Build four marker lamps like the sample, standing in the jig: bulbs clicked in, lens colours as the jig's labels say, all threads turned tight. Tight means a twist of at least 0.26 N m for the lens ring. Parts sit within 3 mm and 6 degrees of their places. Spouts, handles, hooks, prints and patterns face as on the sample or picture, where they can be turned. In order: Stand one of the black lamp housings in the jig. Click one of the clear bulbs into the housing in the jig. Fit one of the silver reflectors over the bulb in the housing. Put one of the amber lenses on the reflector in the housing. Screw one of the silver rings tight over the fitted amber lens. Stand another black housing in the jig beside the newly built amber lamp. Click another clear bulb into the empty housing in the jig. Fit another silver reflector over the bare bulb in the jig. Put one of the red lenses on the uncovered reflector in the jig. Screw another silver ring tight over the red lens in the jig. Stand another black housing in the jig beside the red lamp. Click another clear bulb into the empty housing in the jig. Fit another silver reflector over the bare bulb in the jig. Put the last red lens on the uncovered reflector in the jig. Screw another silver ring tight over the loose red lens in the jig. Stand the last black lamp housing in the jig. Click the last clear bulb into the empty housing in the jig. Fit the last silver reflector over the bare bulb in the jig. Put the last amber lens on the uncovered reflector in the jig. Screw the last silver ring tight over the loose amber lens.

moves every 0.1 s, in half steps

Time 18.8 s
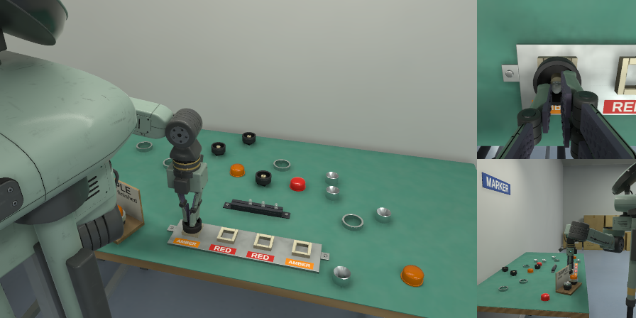C532 R471665447500600500597500474008e382591455

R500524500
R498528499
R498532499
R498526499
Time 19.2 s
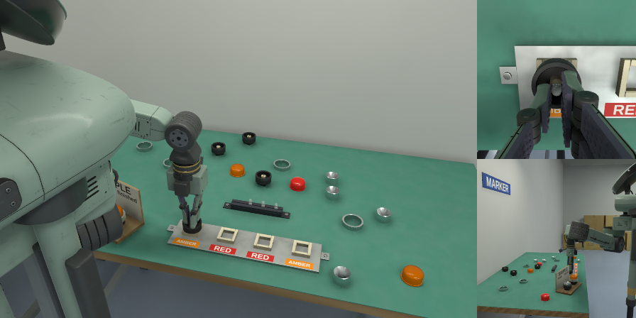C532 R471666447501600501597500474009e382592456

R498508499
R498494499
R498492499
hold
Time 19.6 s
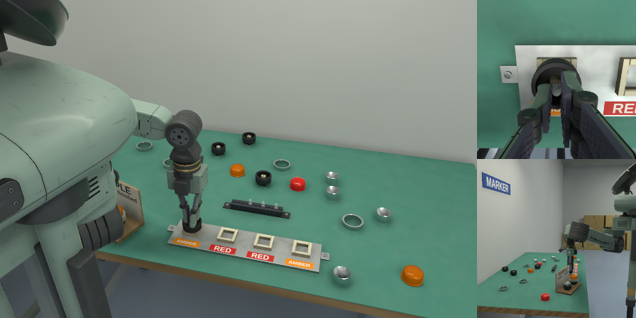C532 R471665447501600500596500474008e382592455

hold
hold
R500498500499500502540
R500496500499500502540
R499494502500500500540
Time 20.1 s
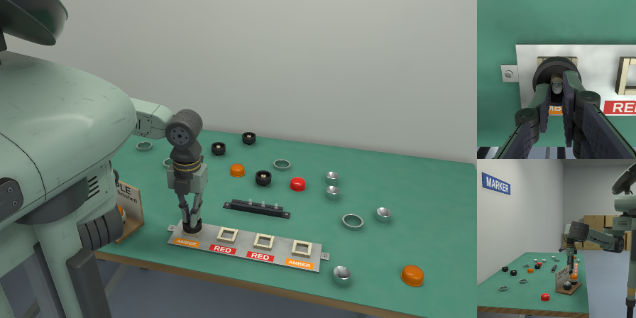C532 R471665447500600500596500474015e382591456

R500492500500500500537
R500478500
R506462502
R533462514
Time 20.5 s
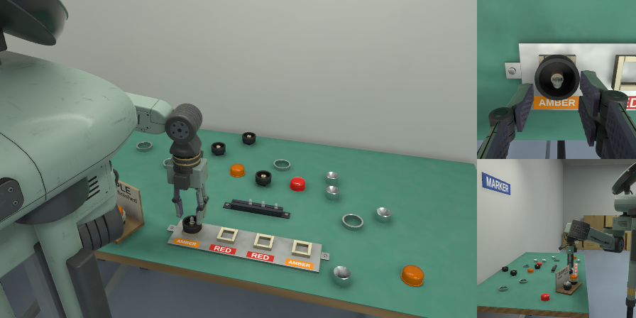C532 R471660447500600500596500474049e382589455

R565472525
R591488536e591498551
R602500541e600502551
R606506542e607504545
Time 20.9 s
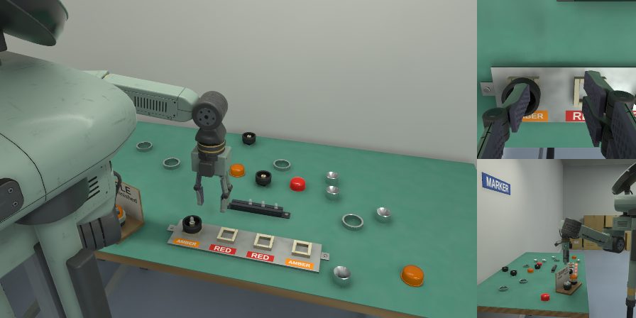C532 R488657453500600499596500474052e398588463

R606506542e602504536
R608506543e602508530
R608506543e603512524
R608506543
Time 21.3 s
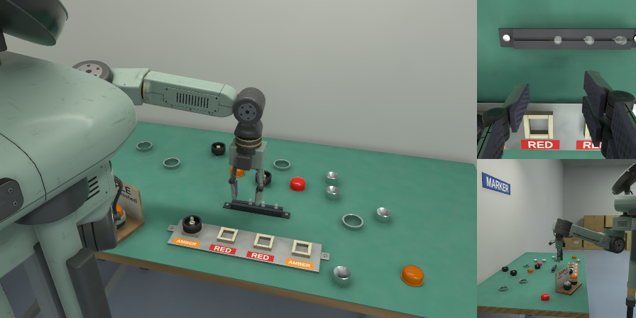C532 R509658462499600499596501474052e420589470

R606506542
R607508545
R605508544
R608506543
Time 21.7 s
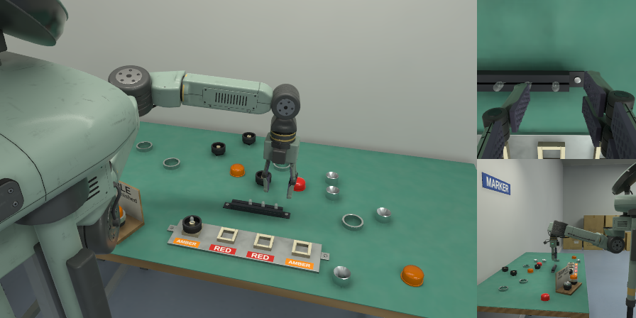C532 R531659471499600499596501474052e441593471

R606508542
R605508544
R605508544
R603510543
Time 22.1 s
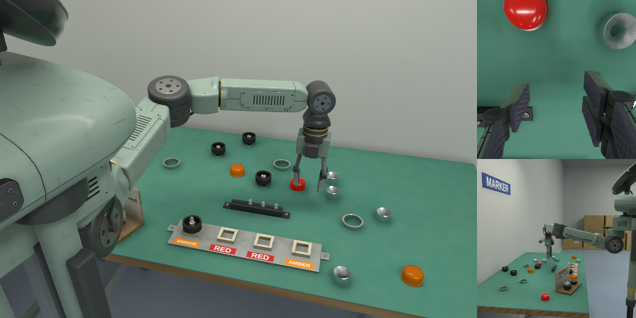C532 R553660479499600499596500474052e464598467

R598512541
R577518533
R551522524
R527516513
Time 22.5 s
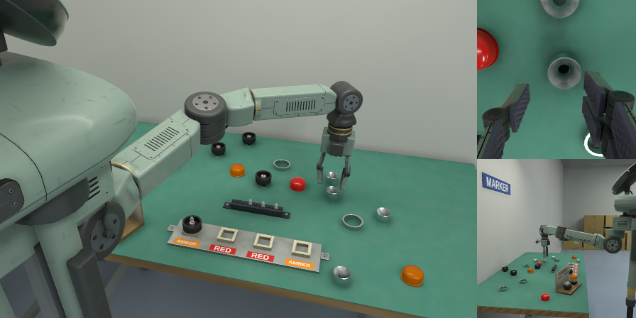C532 R569664485499600499596500474052e483604458

R510506506
hold
hold
hold
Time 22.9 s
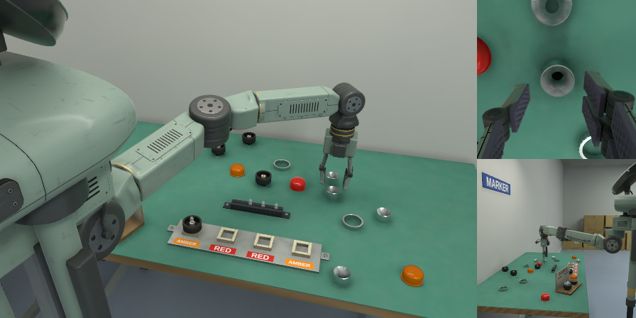C532 R570664486500600500596500474052e484604457

R501516503
R502530505
R502534505
R501524503
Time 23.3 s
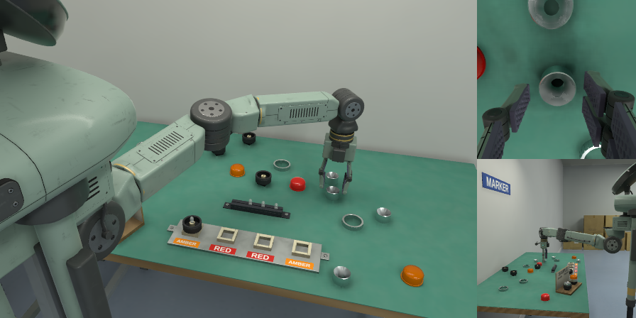C532 R570669487500600500596500474052e485607457

R500512500
R500504500
hold
hold
R500500500500500500476
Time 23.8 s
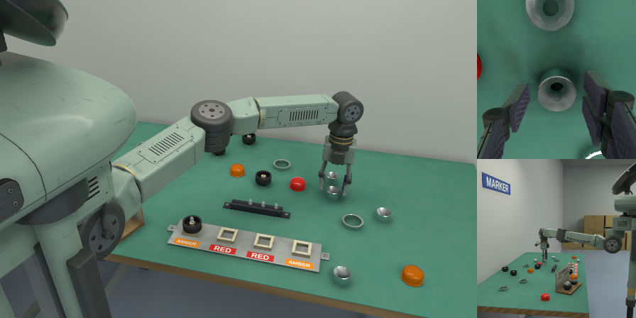C532 R570670487500600500596500474052e485607457

hold
hold
hold
hold
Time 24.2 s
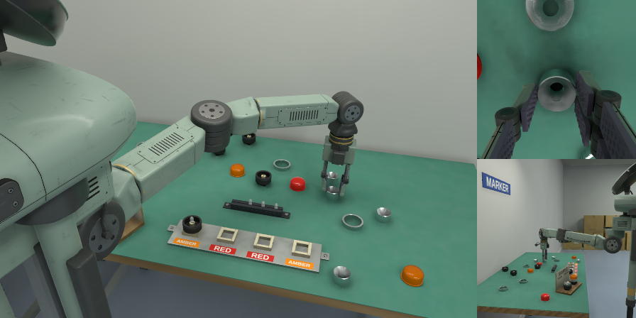C532 R570670487500600500596500474037e485607457

hold
hold
hold
R500496500
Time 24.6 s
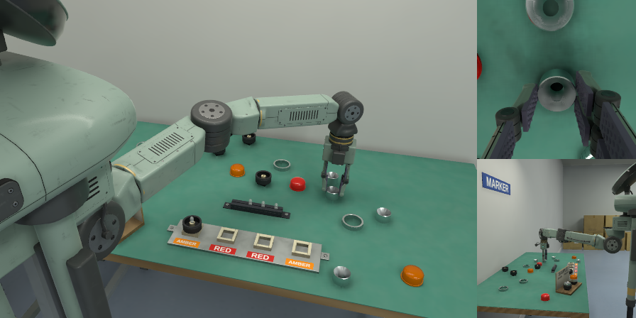C532 R570670487500600500596500474036e485607457

R500478500
R494458498
R472446488
R444448479
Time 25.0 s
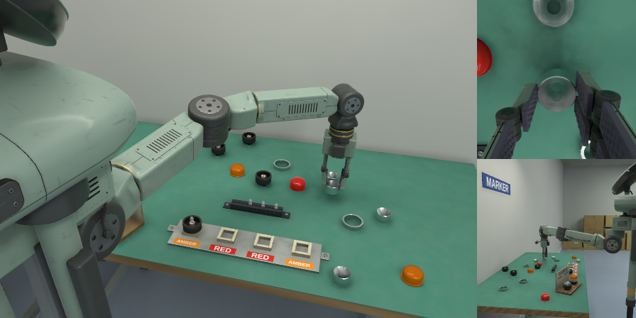C532 R568663486500600500596500474036e482603459

R417464470
R400478460
R392488457
R392490457
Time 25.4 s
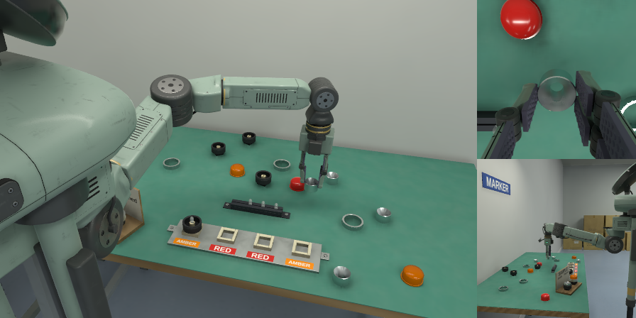C532 R550658479501600501596500474036e459595468

R390492458
R390492456
R392494457
R392492457e398486501
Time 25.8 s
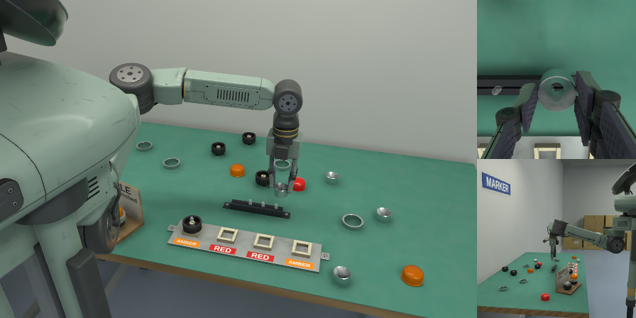C532 R528656470501600501596500474036e437590471

R390492458
R392492457
R394492458
R390492456
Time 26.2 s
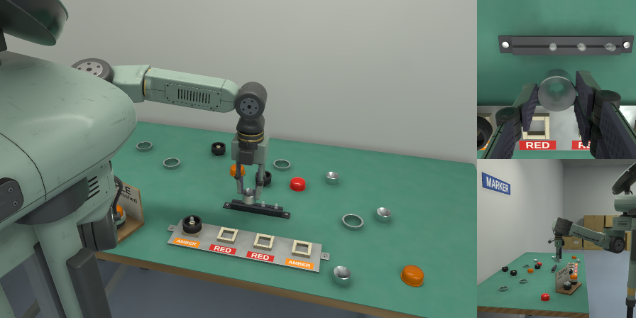C532 R506655461501600501596500474036e415587468

R390492458
R394494458
R396496459
R401500461e403510453
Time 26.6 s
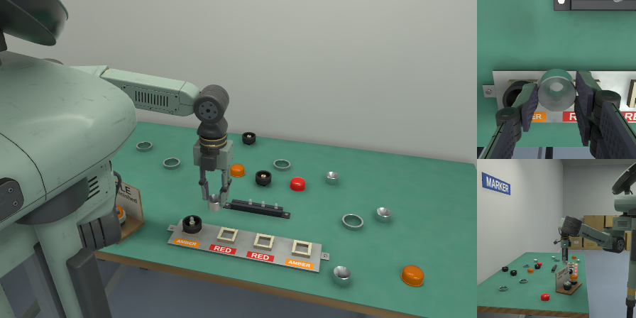C532 R484653453500600501597500474036e394585460

R422510469e425518462
R447520478
R474516489
hold
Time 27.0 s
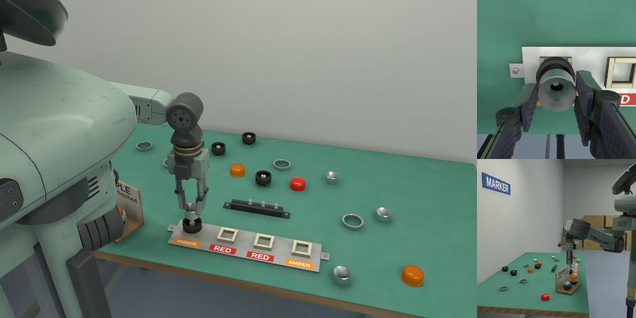C532 R472656448500600500596500474036e382588454

hold
hold
R500514500
R499528502
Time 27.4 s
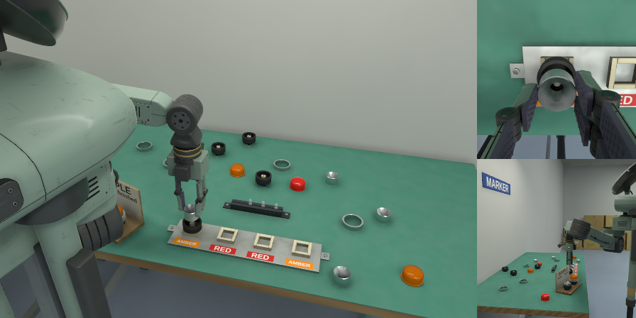C532 R472658448500600500596500474036e382589454

R499534502
R500530500
R501524498
R500518500
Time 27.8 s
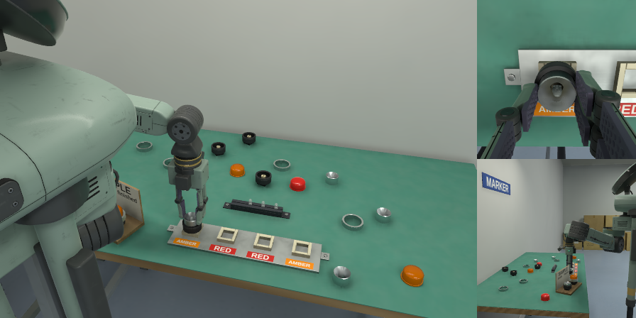C532 R472664448500600500597500474036e382591456

R500512500
hold
hold
hold
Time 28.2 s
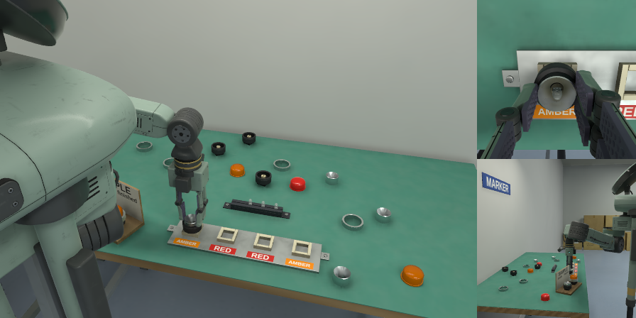C532 R472665448500600500596500474036e382592456

R500498500500500500523
hold
hold
hold
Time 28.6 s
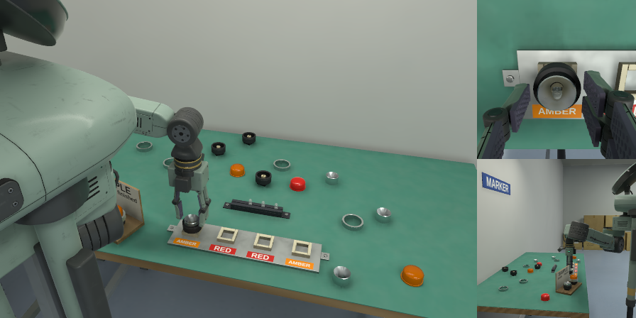C532 R472664448500600500596500474055e382592456

hold
hold
R502490501
R502472501
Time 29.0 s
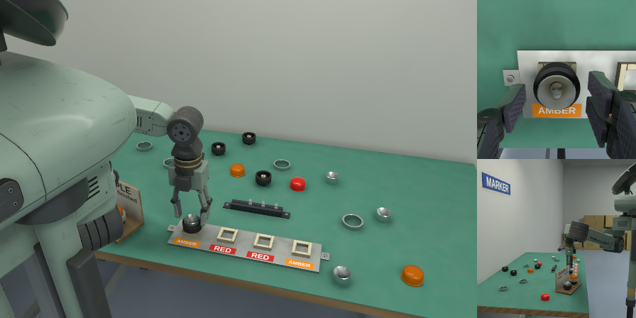C532 R472663448500600500596500474059e382591456

R507462518
R521468552500504500500
R534482584500506500500
R544496603500508500500
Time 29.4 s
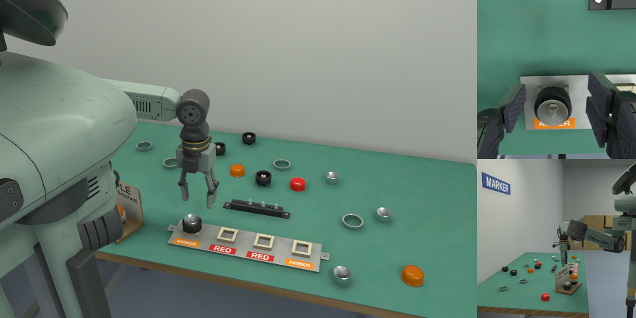C532 R477658460500600499596500471059e385590457

R546504608500508500500
R547506611502508501500
R547508611502508501500
R545508610503508499500e558526533
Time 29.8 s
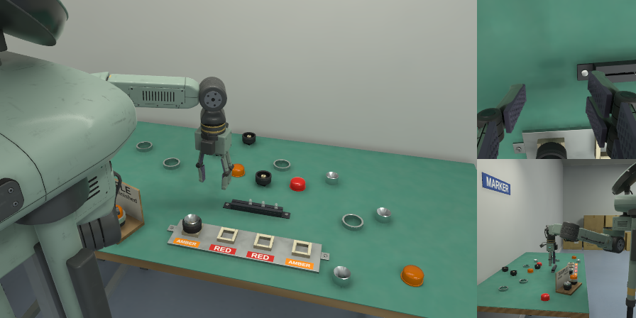C532 R486659482499600499594500466059e396593464

R548508613503508499500
R547510611503508499500
R546510608503508499500
R546510608503508499500
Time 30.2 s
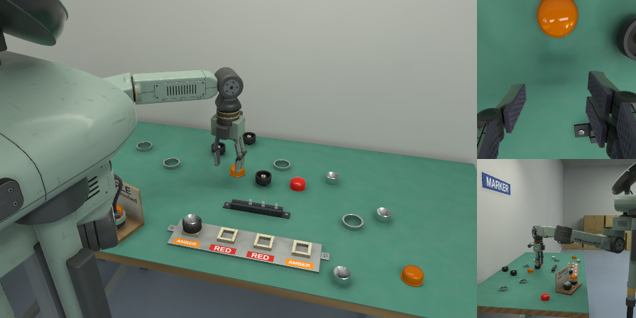C532 R495660505500600499592500460059e410598470

R539516592503506499500
R529522571503504499500
R517522542
R509512519
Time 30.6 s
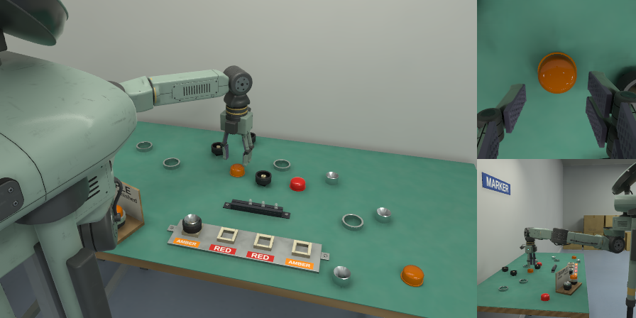C532 R501664517500600499591500458059e422602473

hold
hold
hold
R501514503
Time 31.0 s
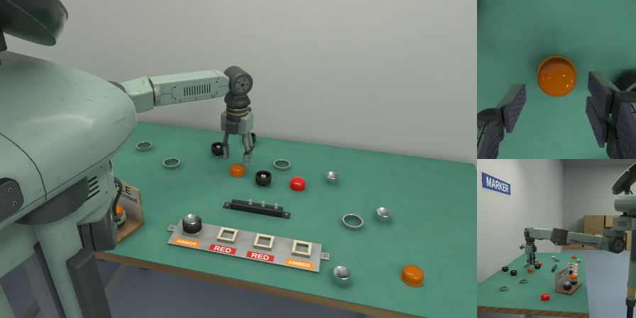C532 R501664518500600500591500458059e422602473

R504530506
R503544503
R502546501
R500530500
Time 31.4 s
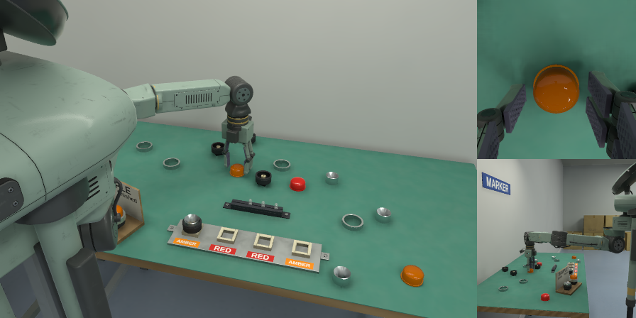C532 R501673518500600500591500458059e423606474

hold
hold
hold
R500500500500500500477
hold
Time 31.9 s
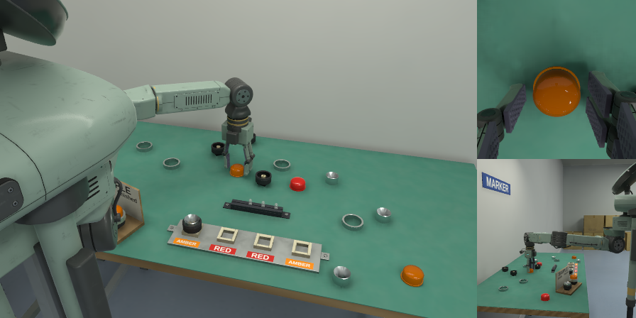C532 R501673518500600500591500458058e423606474

hold
hold
hold
hold
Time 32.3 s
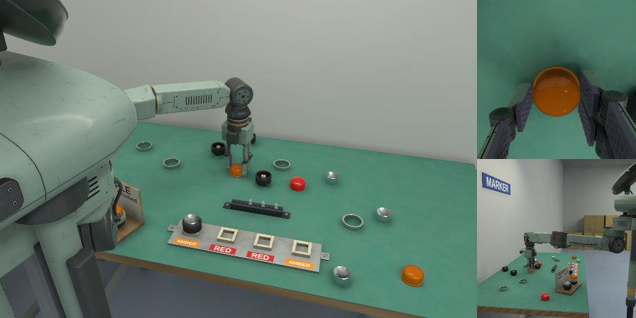C532 R501673518500600500591500458044e423606474

hold
hold
R500490500
R500468500
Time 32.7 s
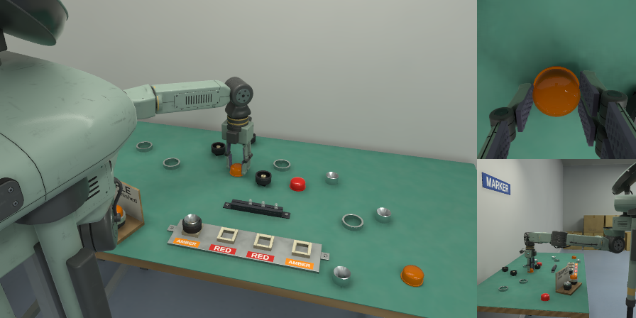C532 R502672518500600500591500458043e423606474

R493452486
R483444463500498500500
R473456435500494500500
R464468415499492502500
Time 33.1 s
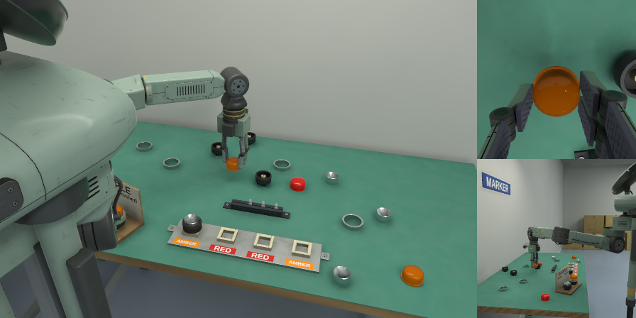C532 R498662509500600501592500460043e417600472

R459482402497492501500
R459488402497494501500
R459490402498494499500
R457490400497492501500e439486474
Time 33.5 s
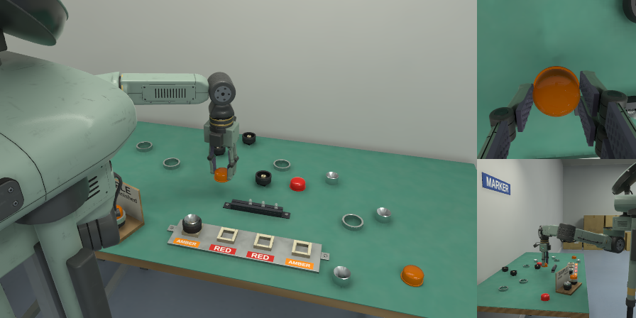C532 R489659489501600501594500465043e403595467

R457490400497492501500e444488474
R458490398497494501500
R457488400498494499500
R456488399497492501500
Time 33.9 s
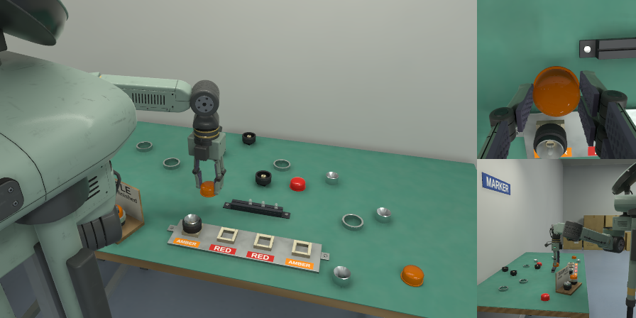C532 R480657469501600501595500470043e391591461

R459492402497492501500
R461498406497494501500
R467506419498494499500
R475514440
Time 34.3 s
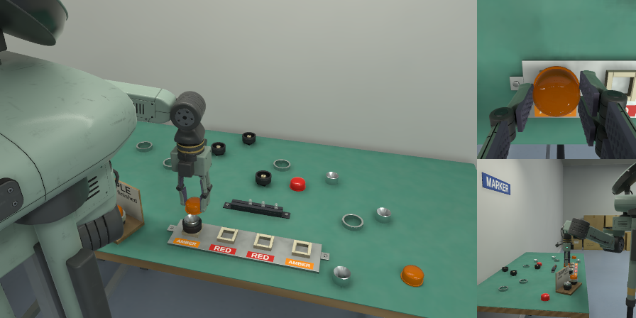C532 R473657451500600501597500474043e383588455

R486516466
R495512487
R499504497
hold
hold
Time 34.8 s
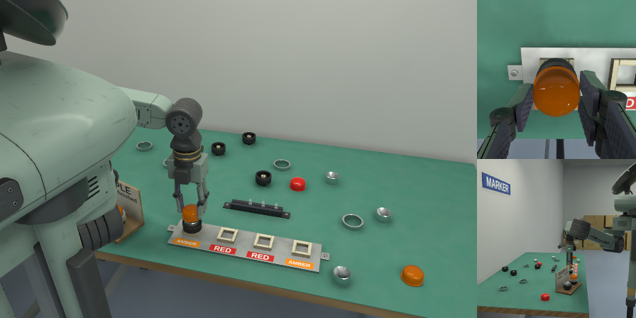C532 R472659448500600500597500474043e382589454

R500508500
R500514500
R500518500
R502516501
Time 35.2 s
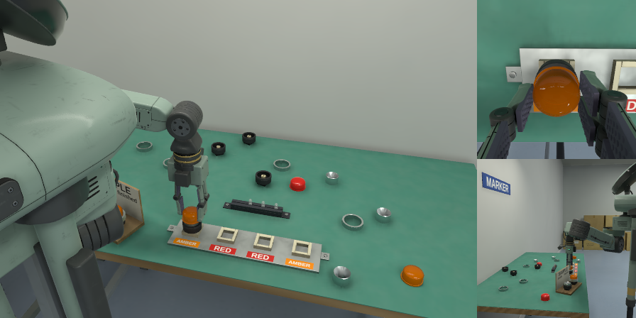C532 R472661448500600500597500474043e382589455

R500512500e503508503
Re501508503
hold
hold
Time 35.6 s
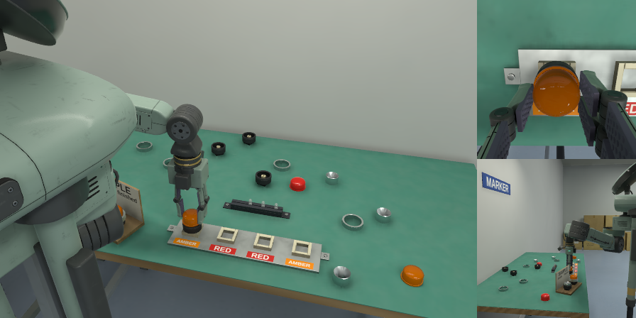C532 R472663448500600500597500474043e382591455

R502500501500500500525
hold
R500500500
hold
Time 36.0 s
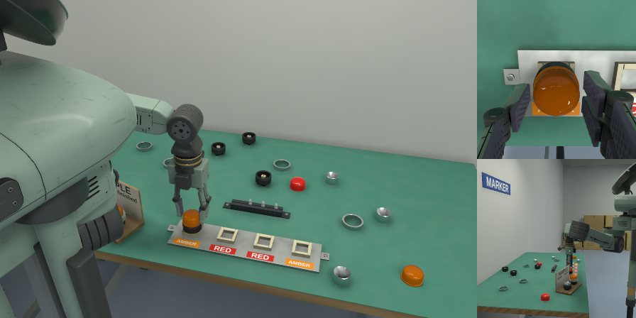C532 R472663448500600500597500474055e382591455

hold
hold
R500496500
R500476500
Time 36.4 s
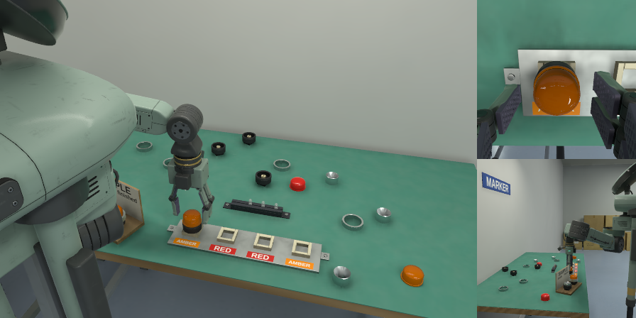C532 R472662448500600500597500474069e382591455

R497456507
R483456534500494500500
R468470567500486500500
R457488593500482500500
